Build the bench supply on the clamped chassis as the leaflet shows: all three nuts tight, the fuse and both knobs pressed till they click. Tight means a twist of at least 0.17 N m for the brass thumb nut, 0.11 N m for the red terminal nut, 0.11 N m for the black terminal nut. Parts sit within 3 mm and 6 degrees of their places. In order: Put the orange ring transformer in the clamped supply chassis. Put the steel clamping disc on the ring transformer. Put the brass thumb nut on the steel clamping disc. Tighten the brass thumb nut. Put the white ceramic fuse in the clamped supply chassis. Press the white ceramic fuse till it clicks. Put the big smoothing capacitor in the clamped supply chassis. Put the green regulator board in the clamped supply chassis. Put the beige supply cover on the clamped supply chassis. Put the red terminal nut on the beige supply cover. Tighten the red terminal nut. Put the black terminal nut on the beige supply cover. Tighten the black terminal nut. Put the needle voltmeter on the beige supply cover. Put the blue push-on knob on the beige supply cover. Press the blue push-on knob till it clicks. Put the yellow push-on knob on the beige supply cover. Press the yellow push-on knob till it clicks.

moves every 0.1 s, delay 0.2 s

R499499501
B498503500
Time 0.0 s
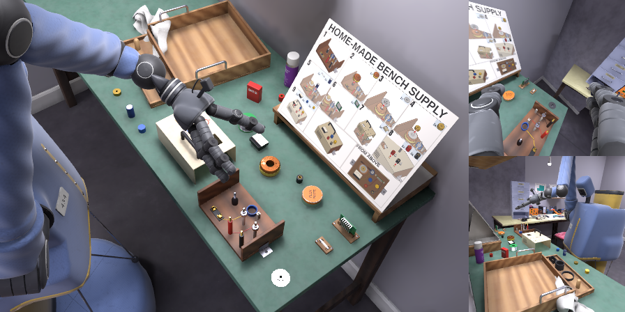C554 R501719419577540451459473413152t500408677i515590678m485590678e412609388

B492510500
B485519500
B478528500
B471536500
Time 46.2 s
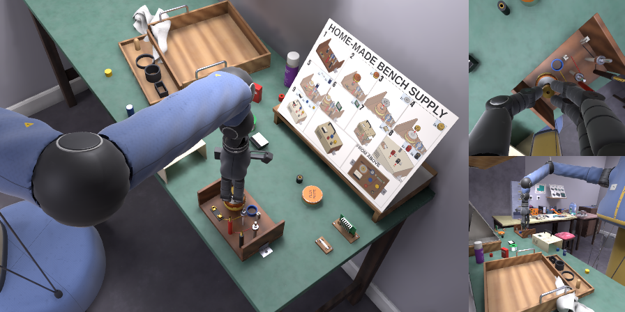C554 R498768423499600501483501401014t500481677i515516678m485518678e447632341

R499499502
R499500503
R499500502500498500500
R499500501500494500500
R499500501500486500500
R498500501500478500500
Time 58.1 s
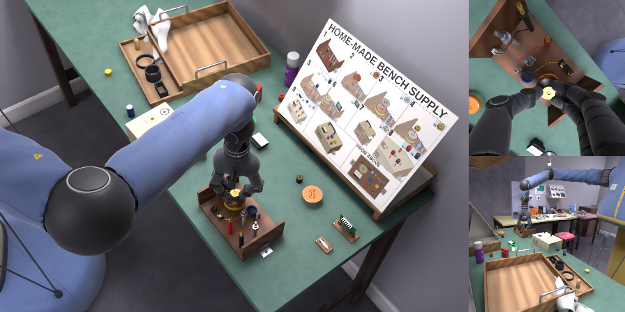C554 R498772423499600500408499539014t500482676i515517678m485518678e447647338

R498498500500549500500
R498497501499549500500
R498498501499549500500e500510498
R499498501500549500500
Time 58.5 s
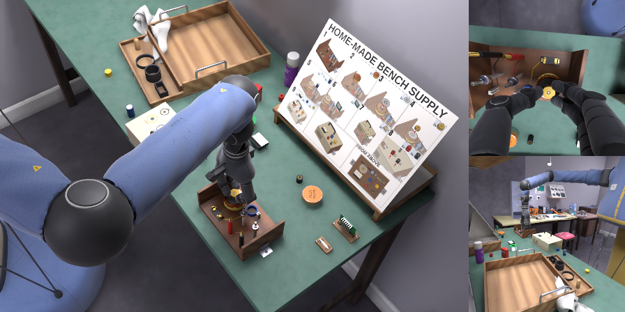C554 R498772422499600500448499585014t500482676i515518678m485518678e446650336

R499497501500549500500
R498498501500549500500e500509498
R499498501499549500500
R499497502500549500500
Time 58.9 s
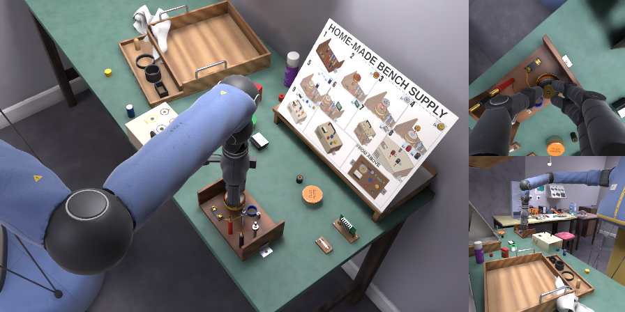C554 R497773422499600500526500597014t500482676i515517678m485518678e445655335

R499498502500549500500e499510499
R499498501500549500500
R499497502499549499500e500507500
R499498502500549499500
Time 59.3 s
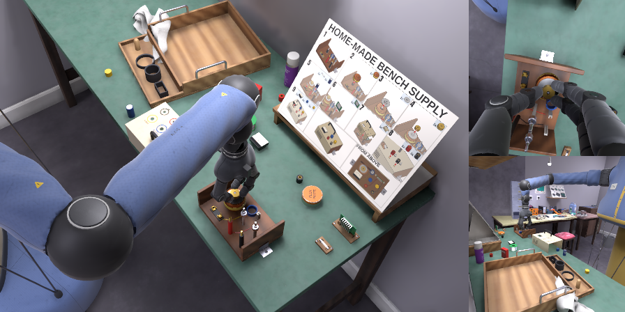C554 R497772423499600500578501563014t500481676i515517678m485518678e445658334

R499497502500549500500e499509499
R499497501500540500500
R500498501500521500500
R499498501500506500500
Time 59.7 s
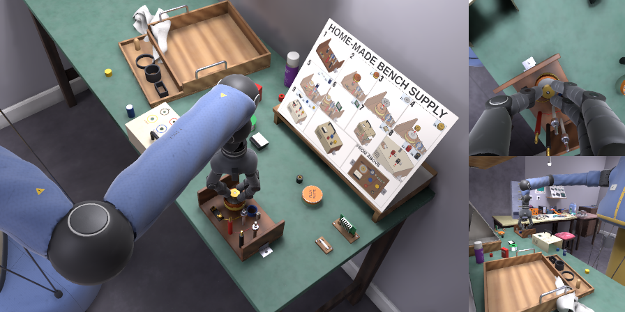C554 R497772423499600500600501492014t500481676i515517678m485517678e445661334

hold
hold
Rt500504499i500497499m500498499e501495501
R499497501t500501500i500499500m500499500
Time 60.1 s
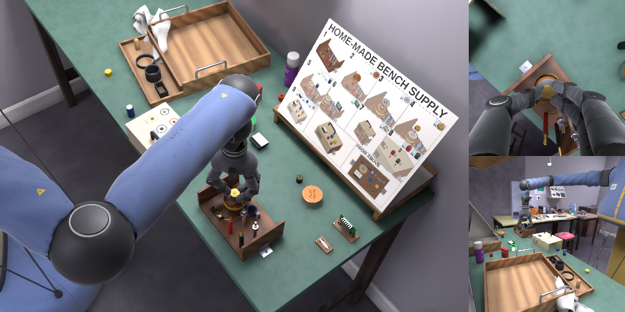C554 R497772423499600500599501487014t500481676i515516678m485517678e445662334

R499496501500498500500t500499500i500501500m500502500e501494501
R499495500500497500500t500498500i500503500m500503500e501495501
R499495500500491500500t500497500i500504500m500504500
R499496500500483500500i500503500m500502500
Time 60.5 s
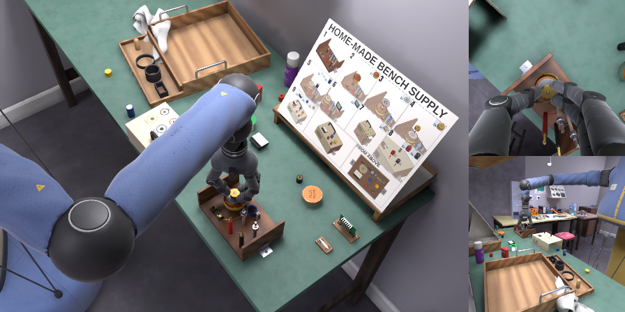C554 R497772423499600500599501489018t500478677i515518678m485519678e445658335

R499497500500469500500i500503500m500502500
R499498499500458499500e501494500
R499498499500453499500
R499498500500451500500
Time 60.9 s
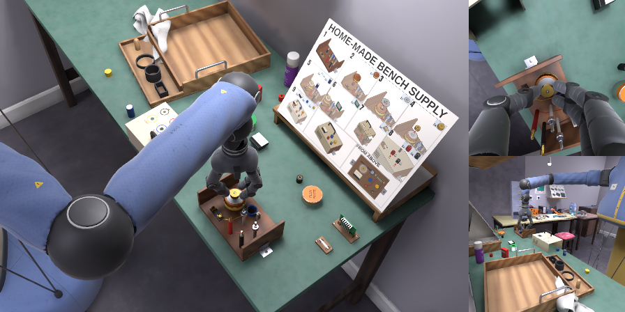C554 R497771423499600500595501530023t500476677i515522678m485522678e445656334

R499498500500451500500e503493502
R500498500500451500500
R500498500500451500500
R500500501500451500500e502493504
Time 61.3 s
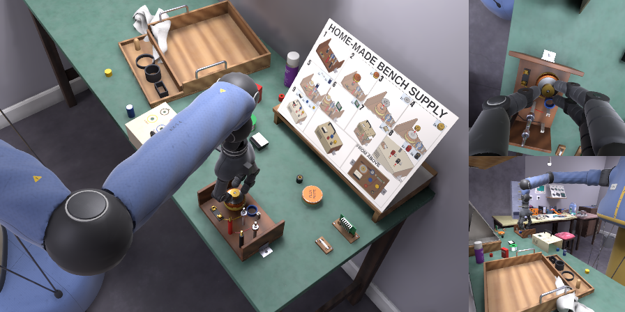C554 R497771422499600500552501585023t500476677i515522678m485522678e445653335

R501498501500451500500
R500498500500451500500
R500497501500451500500
R499498501500451499500e502492505
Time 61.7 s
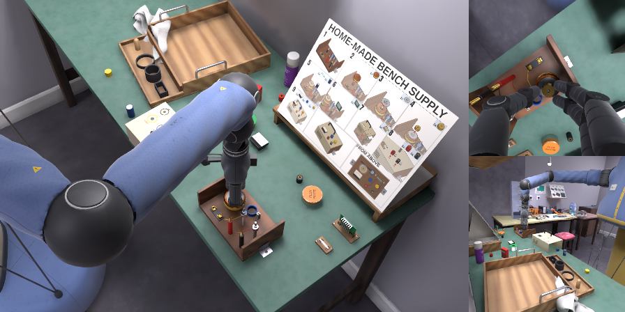C554 R498771422499600500483500599023t500476677i515522678m485522678e446650336

R500498502500451499500
R500498502500451500500e502491504
R499499502500451500500
R499498501500450500500e502490505
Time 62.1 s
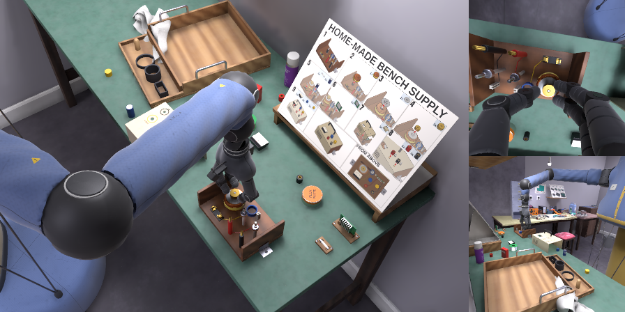C554 R498771423499600500423499563023t500476677i515522678m485522678e447646338

R499499501500450500500
R499498502500449500500
R498498502500449500500e502489506
R498498502500449500500
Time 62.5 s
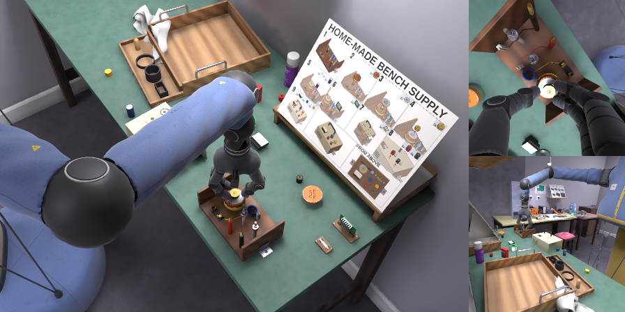C554 R498771423499600500400499495023t500476677i515522678m485522678e447641340

R499498502501449499500
R498499502501449500500e501491504
R498498501500449500500
R498497502500449500500
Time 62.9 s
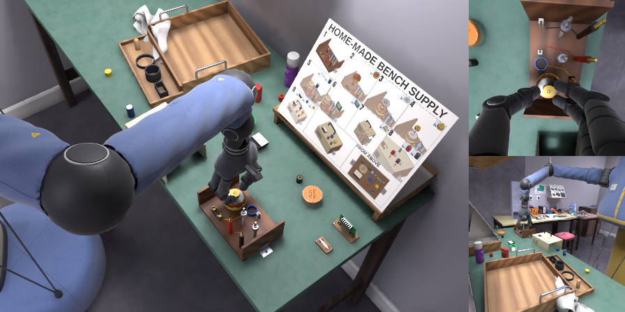C554 R498771424499600500424499435023t500476677i515522678m485522678e448637341

R497499501500449500500e501489505
R497498501500449500500
R497498501500449500500
R498498500500449500500e501488507
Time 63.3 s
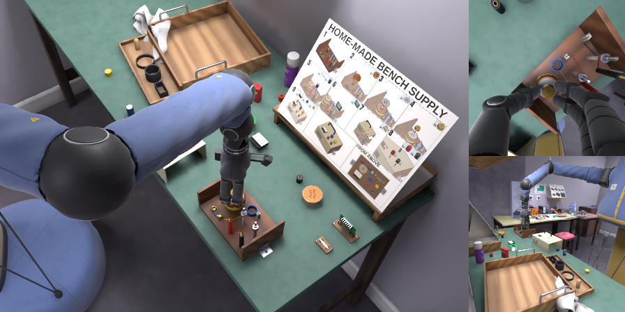C554 R498771424499600500499500400023t500476677i515522678m485522678e449630345

R498500500501450500500
R498501500501450500500
R498501499500460500500
R498501500500480499500
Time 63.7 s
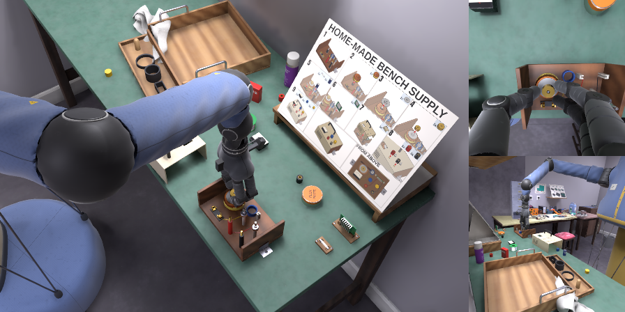C554 R497772424499600500567501425023t500476677i515522678m485522678e449625347

Re500507497
R499499501500500500500
hold
hold
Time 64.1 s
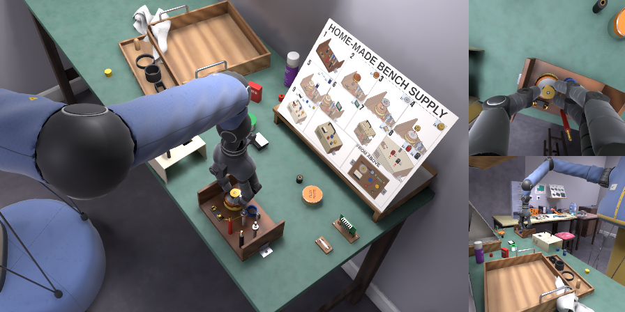C554 R497772423499600500579500438023t500476677i515522678m485522678e449626347

hold
R499499500t500506499i500495500m500496500
hold
R499499500500501500500t500506500i500495500m500496500
Rt500499500i500496500m500496500
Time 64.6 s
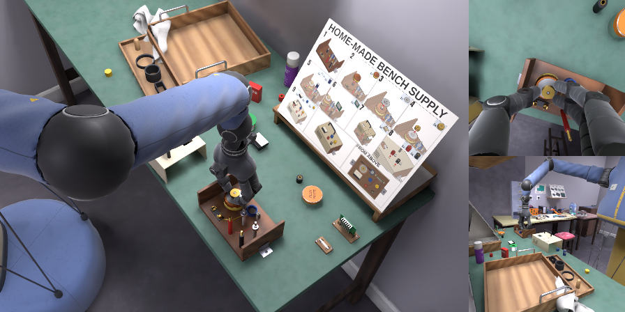C554 R497772423499600500579501438019t500479677i515520678m485520678e449626347

R499498500500501500500t500502499i500499500m500499500
R499498500500503500500t500505498i500497499m500498499
R499499501500509500500t500509497i500496498m500497498e500512494
R499499501500517500500i500495497m500496498e500521491
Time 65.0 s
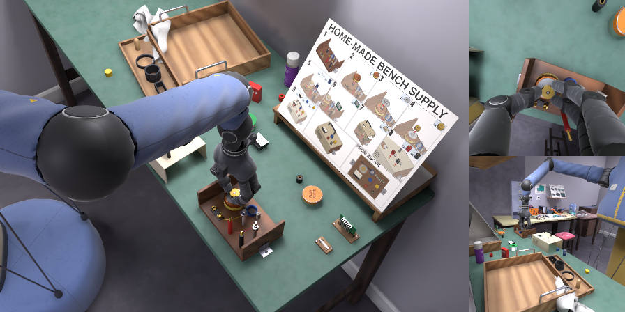C554 R497772423499600500578501437016t500479677i515518679m485518678e449626347

R500498501499530500500t500509497i500494498m500495499
R500498501499543500500
R501498501500550499500
R501498501500551499500
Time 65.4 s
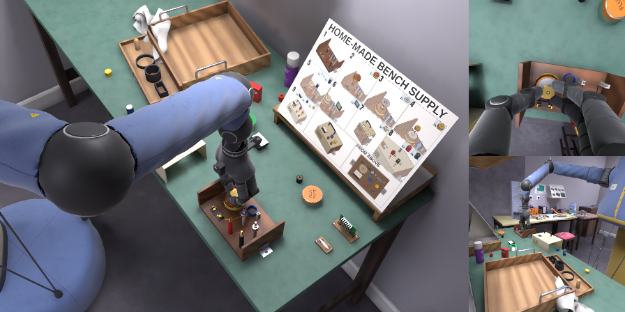C554 R497772424498600500559501420014t500481677i515517678m485517677e449631345

R501498501500551500500
R501499500499551500500
R501498500499551500500e500512497
R501498500500549500500
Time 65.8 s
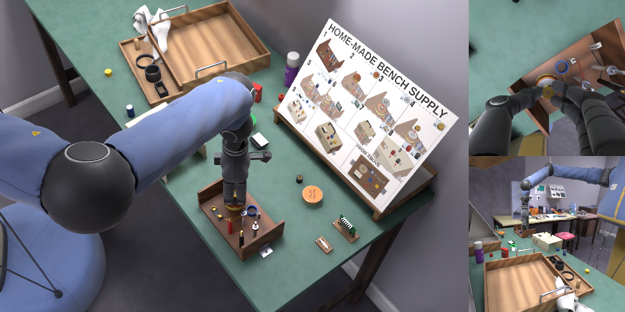C554 R498772424499600500481500402014t500481677i515517678m485517678e448639341

R500499500500546499500e499506497
R500499499499547499500e500504499
R500498499499549500500
R500499499500550500500e499512496
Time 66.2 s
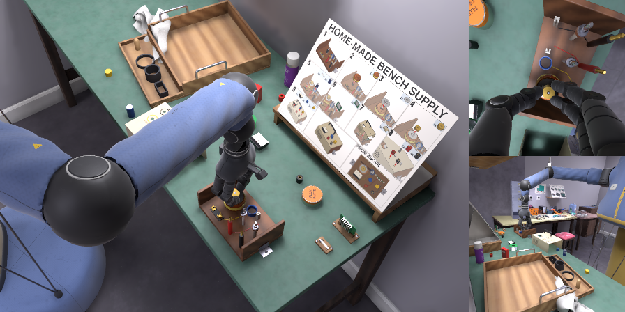C554 R498772423499600500422499437014t500481677i515517678m485517678e447642340

R500499499500551500500
R499498499500551500500
R499499499499550500500e499511497
R499499499499549500500
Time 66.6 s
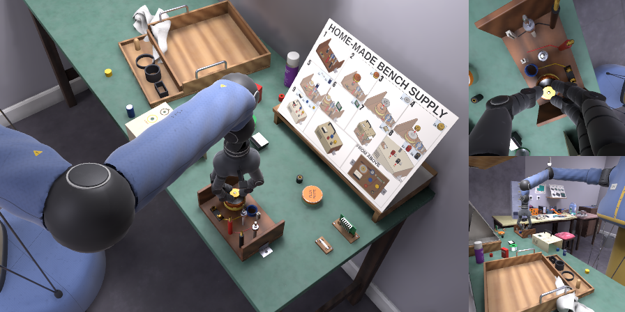C554 R498773423499600500400499506014t500482676i515518678m485518678e447647338

R498498500499549500500
R498499500500549500500
R498499500500549500500
R498498500499549500500e499507500
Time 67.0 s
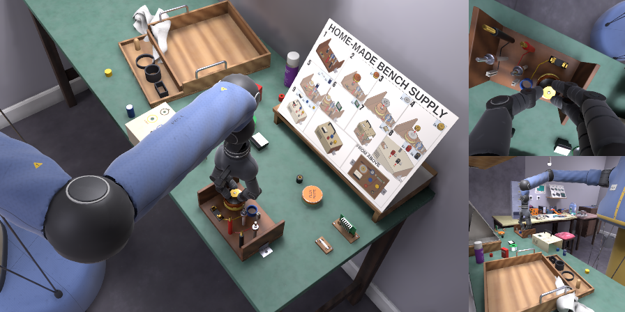C554 R498773422499600500429499571014t500482676i515518678m485518678e446651336

R498498500499549500500
R498499501499549500500
R498499501500549500500e499508498
R498498501500549499500
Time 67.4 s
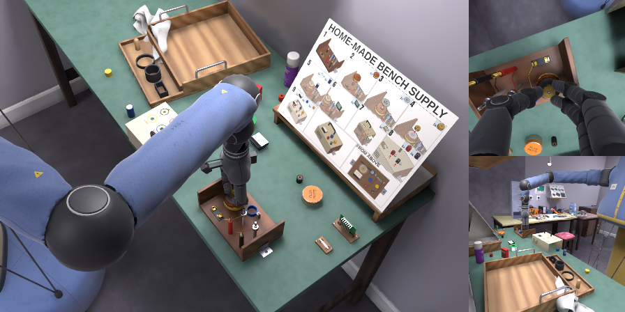C554 R498773422499600500493500600013t500482676i515518678m485518678e445655335

R498498501500549499500
R499499502500549500500
R499499502500549500500e500507500
R499498502500549500500
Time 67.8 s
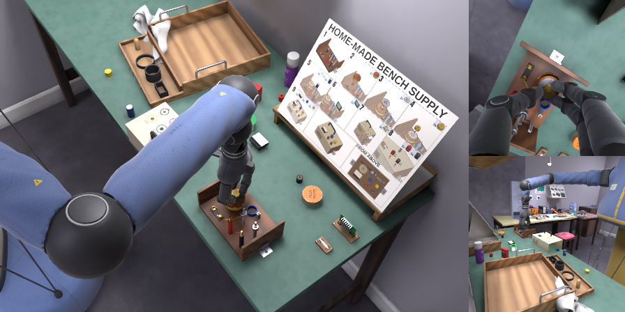C554 R497773422499600500560500580013t500482676i515518678m485517678e445658334

R499498502500549500500
R500499502500549500500
R500499502500545500500e500508501
R500498502500527500500
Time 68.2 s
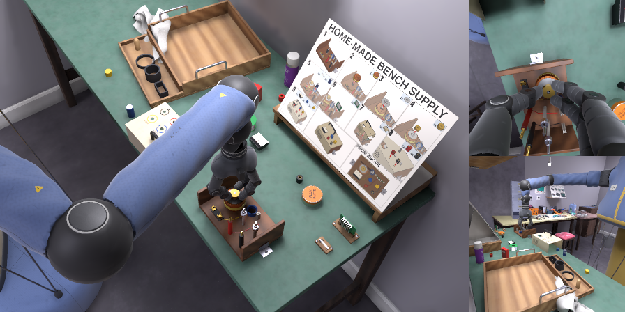C554 R497773423499600500598501521013t500481677i515517678m485517678e444661334

R500498501500510500500
hold
hold
Rt500506498i500496499m500498499e501496501
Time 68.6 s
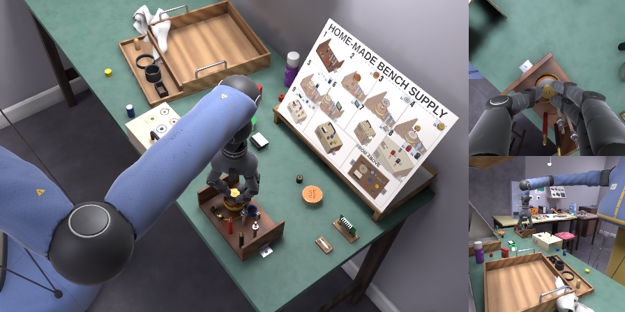C554 R497773423499600500599501487013t500481677i515517678m485516678e445662334

Rt500502500i500499500m500499500
R499497501500498500500t500499500i500501500m500501500
R499496501500496500500t500498500i500503500m500503500e500496500
R499495501500490499500t500497500i500504500m500504500e502494502
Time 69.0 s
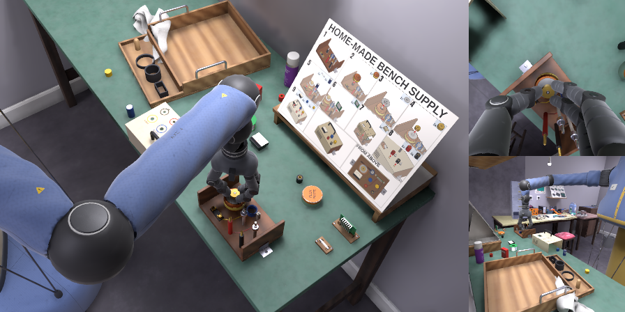C554 R497773423499600500599501487014t500480677i515517678m485516678e445661334

R499494501500482499500t500497500i500504500m500504500
R499496500500469500500
R499498499500458500500t500499499m500502500
R499498499500453500500e502492502
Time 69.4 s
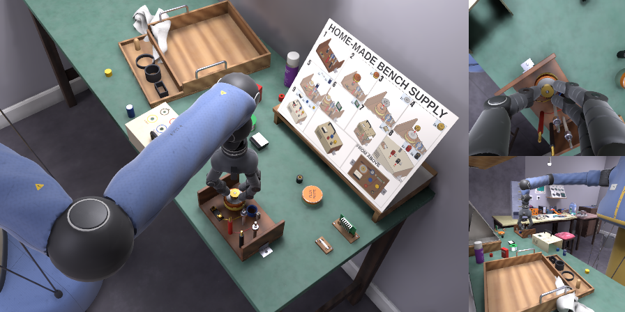C554 R497771423499600500600501502021t500477677i515521678m485520678e445658334

R499498499500451500500m500501500
R500498500500451500500
R500499500500451500500
R500498500500451499500e500492503
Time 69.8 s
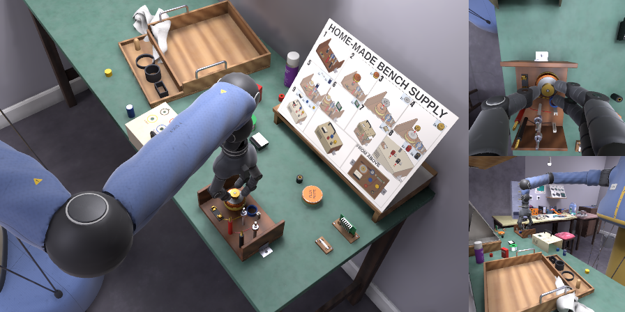C554 R497771422499600500572501569024t500476676i515522679m485522678e445655335

R500498500500452499500
R500498501500452500500
R500497501500451500500e503491504
R499499501500451500500
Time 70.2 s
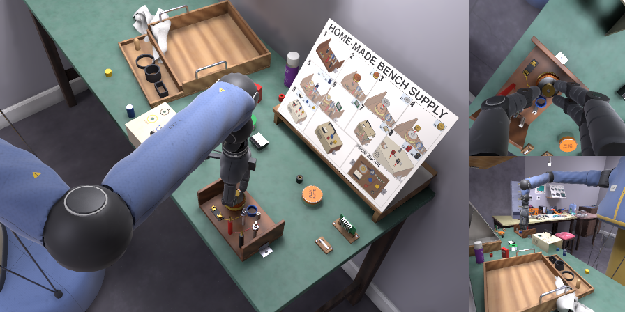C554 R498771422499600500510500600024t500476676i515522679m485522678e445651335

R500498502500451500500
R499500501500451500500e502494504
R501498502500451499500
R500498502500451499500
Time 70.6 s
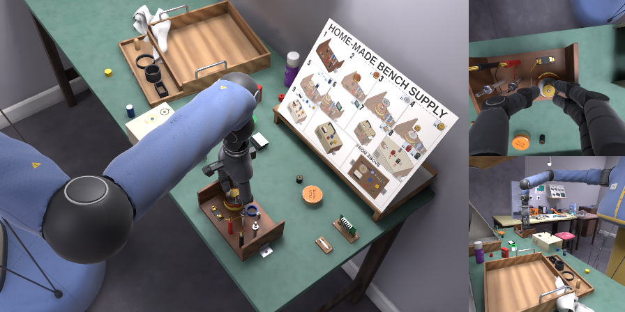C554 R498771422499600500449499586024t500476676i515522679m485522678e446648337

R499499502500450500500e502490505
R499498501500450500500
R499498502500449500500
R499497502500449500500e502491505
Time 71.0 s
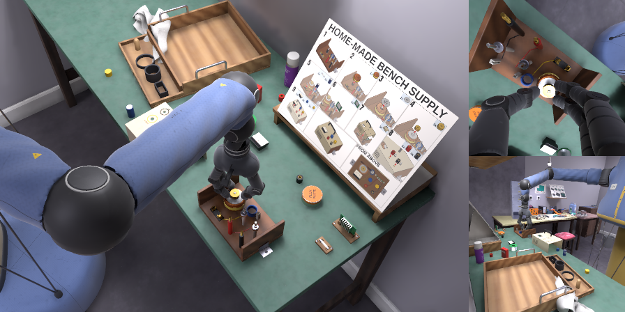C554 R498771423499600500405499531024t500476676i515522679m485522678e447644338

R498498502500449500500
R498498502500450500500e502489506
R497499501500449500500
R498498502501449500500
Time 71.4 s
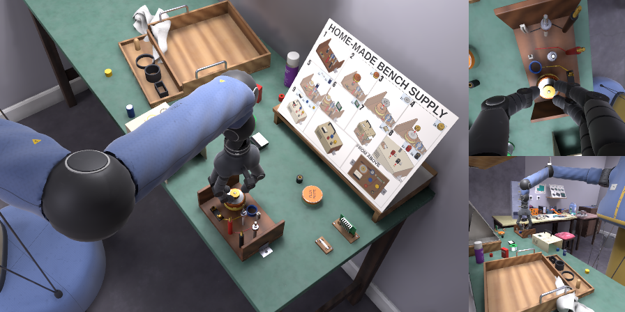C554 R498771423499600499414499450024t500476676i515522679m485522678e448638341

R498498501501449500500e501490505
R497499501500449500500
R497498501500449500500
R497498501500449500500e501489506
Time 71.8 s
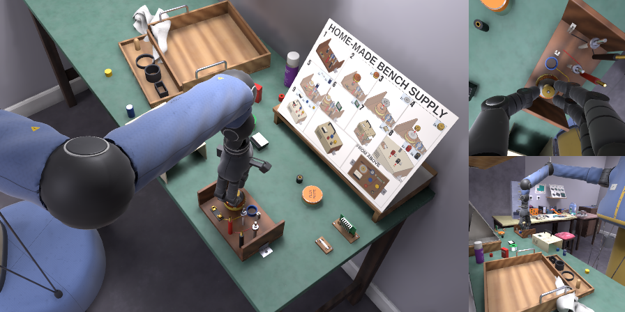C554 R498771423499600500471499404024t500476676i515522679m485522678e448633344

R498499500500449500500
R498499500501450500500e501488507
R498501500501450500500
R498502500500460500500
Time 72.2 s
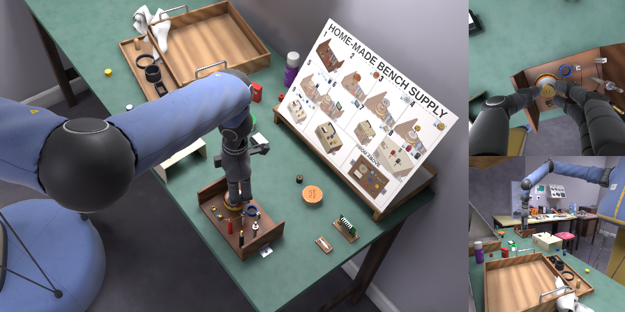C554 R497771424499600499535500406024t500476676i515522679m485522678e449629346

R498502500500480500500e501505500
R499500500500495500500
hold
hold
